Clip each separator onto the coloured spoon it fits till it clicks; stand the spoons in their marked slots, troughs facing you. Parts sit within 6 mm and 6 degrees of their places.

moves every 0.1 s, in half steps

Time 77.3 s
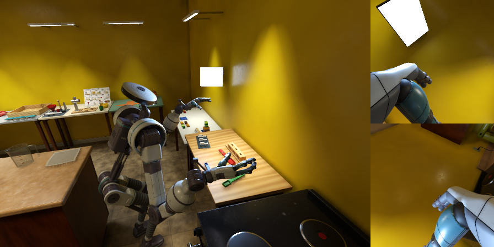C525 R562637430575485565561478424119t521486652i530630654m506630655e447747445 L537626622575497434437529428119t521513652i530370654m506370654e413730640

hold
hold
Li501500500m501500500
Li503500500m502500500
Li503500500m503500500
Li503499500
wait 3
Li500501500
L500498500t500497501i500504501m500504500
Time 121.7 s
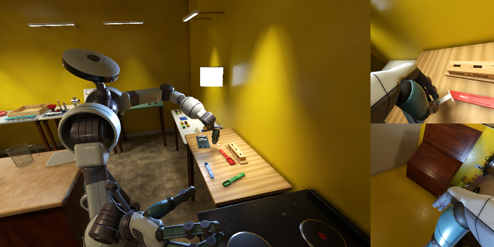C525 R504589318593485533529478407119t521486652i530630654m506630655e398698373 L550683551493600498448495415003t522454653i534431654m509430654e455591601

L541504461494540499500
L543506462495540502500
L541508461493540501500
L542510460493540501500
L543514462493540501500
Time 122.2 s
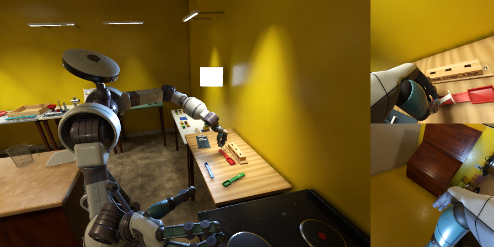C525 R504589318593485533529478407119t521486652i530630654m506630655e398698373 L561685541490599497422490439003t522454653i534431654m509430654e459591597

L543518462493540501500e518506479
L540524463493538501500
L534528469496532500500
L523534477496522500500
L513528486496512498500
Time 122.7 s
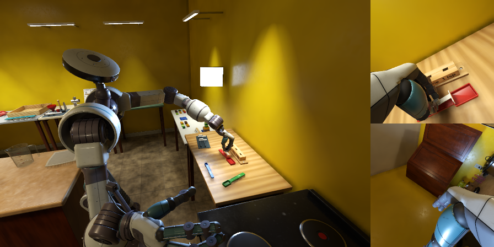C525 R504590317593485533529478407119t521486652i530630654m506630655e398698373 L569692534487599496408486463003t522454653i534431654m509430654e463594592

L506514496
L501502498498502499500
L499500502500500500500
hold
hold
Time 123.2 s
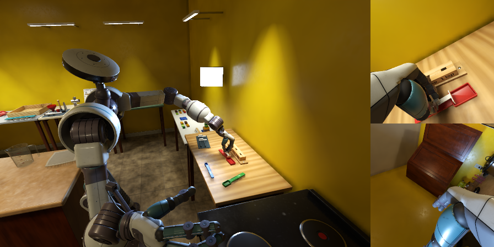C525 R504589317593485533529478407119t521486652i530630654m506630655e398697373 L569693533487599496408487464003t522454653i534431654m509430654e463596591

L499506497500502504500
L497510497499504506500
L499512497500502504500
L504510502
L507508503
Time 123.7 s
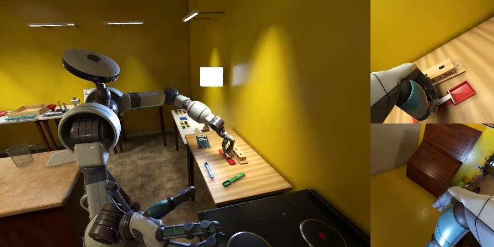C525 R504589317593485533529478407119t521486652i530630654m506630655e398698373 L570695533485599496408484465003t522454653i534431654m509430654e464597590

L507508503
L505508502501500498500
L504506502502500495500
L497506501506500487500
L491504500506500481500
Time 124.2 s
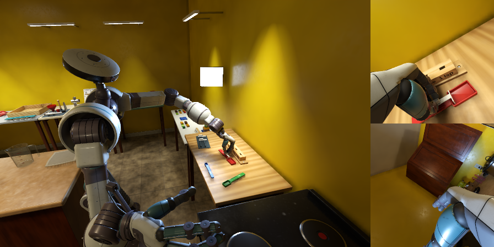C525 R504590317593485533529478407119t521486652i530630654m506630655e398697373 L570697534490600498407490465003t522454653i534431654m509430654e464598590

L486504498508500477500
L486502496507500479500
L491502496505500485500
hold
hold
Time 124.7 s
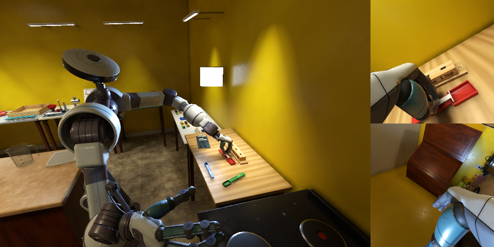C525 R504589318593485533529478407119t521486652i530630654m506630655e398697373 L569697533503600502407504465003t522454653i534431654m509430654e461599594

hold
hold
L499502502499500502500t503478492i497512496m499511495
L497502503t503474490i497514495m499513494
L498504504501500503500t503473489
L499504502i497514494
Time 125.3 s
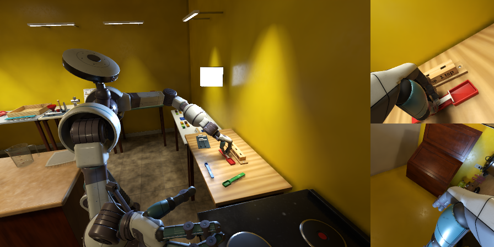C525 R504589318593485533529478407119t521486652i530630654m506630655e398697373 L568698534502600502407503465002t522454653i534432655m509431654e461599594

L500506500
L499508497
L500512500
L500514500
L500520500
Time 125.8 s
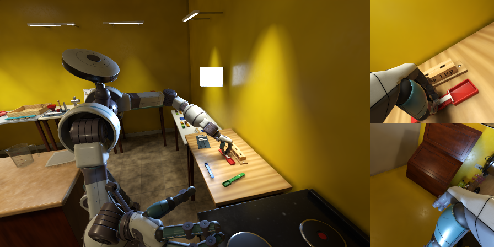C525 R503589317593485533529478407119t521486652i530630654m506630655e398697374 L568699534502600503407503465002t521454653i533432654m509431654e461600593

L500526500
hold
hold
L499514502
L499504502
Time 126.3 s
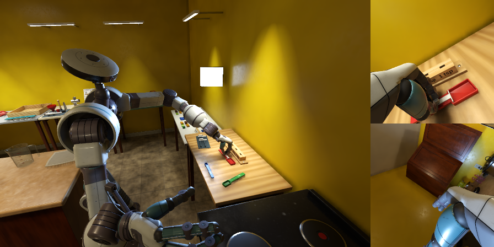C525 R503590317593485533529478407119t521486652i530630654m506630655e398698374 L568699534502600502407503465002t521454653i533432654m509431654e461600593

L499496502
L500490500
L500484500
L500482500
hold
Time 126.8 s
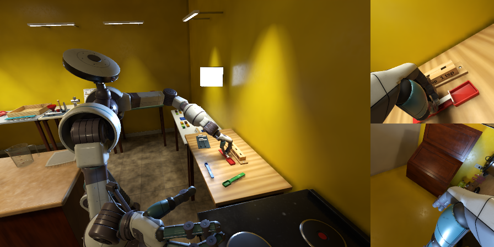C525 R504589318593485533529478407119t521486652i530630654m506630655e398698373 L568696534502600503406503465002t521454653i533432654m509431654e461598594

hold
hold
hold
L500500500
L500496500499500502500
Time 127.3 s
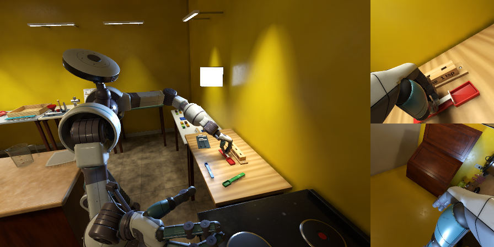C525 R504589318593485533529478407119t521486652i530630654m506630655e398697373 L568696534502600503407502465002t521454653i533432654m509431654e461598594

L501488498497500507500
L503486497494498513500
L504488495491498520500
L504494495492500523500
L503494497494500519500
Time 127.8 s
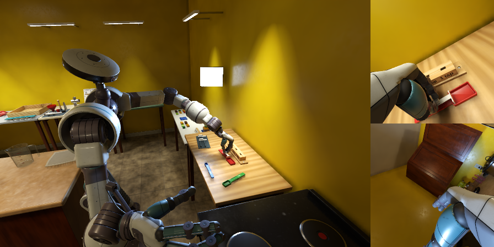C525 R504589318593485533529478407119t521486652i530630654m506630655e398697373 L569693533489599498407489464002t521454653i533432654m509431654e463596592

L503498499494500513500
hold
hold
L498500499
hold
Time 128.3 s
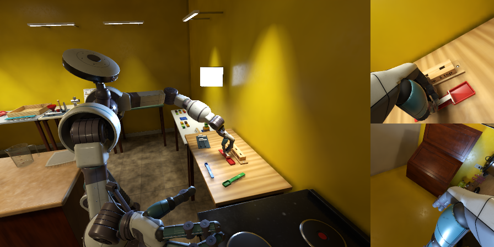C525 R504589318593485533529478407119t521486652i530630654m506630655e398698373 L569693533484599495408483464002t521454653i533432654m509431654e464596590

hold
L504506500499498506500
L506510501500498511500
L508512501
L507512503
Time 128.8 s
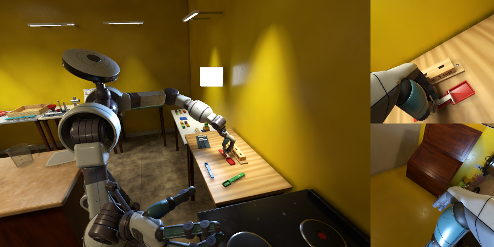C525 R504590317593485533529478407119t521486652i530630654m506630655e398697373 L569694533479598495409479464002t521454653i533432654m509431654e466596588

L507510503
L505508502
L505506504501500498500
L504508502502500496500
L497508501503500488500
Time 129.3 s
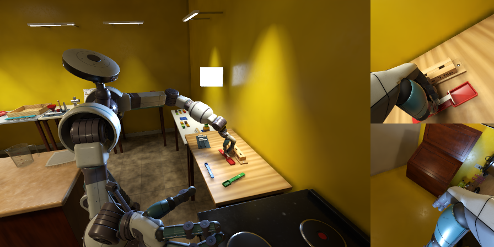C525 R504589318593485533529478407119t521486652i530630654m506630655e398697373 L571696533480598495409479464002t521454653i533432654m509431654e466598587

L490506498506500481500e488492517
L486502498509500475500
L486498496508500477500
L492502499504500486500
hold
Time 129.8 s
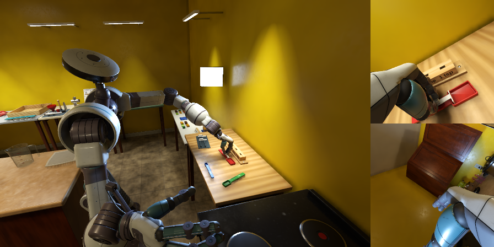C525 R503589318593485533529478407119t521486652i530630654m506630655e398697374 L569697533497600500407497463002t521454653i533432654m509431654e463597591

hold
hold
L498500499
L497500501t504468486i497515494m499515492
L495502502
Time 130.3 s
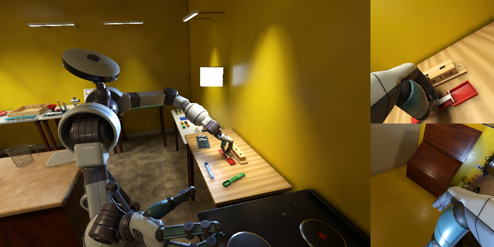C525 R504589317593485533529478407119t521486652i530630654m506630655e398697374 L569697533497600500407497463002t521454653i533432654m509431654e463597591

L497506503t504467486
L497506501i497516493
L500506500
L500506500
L500510500
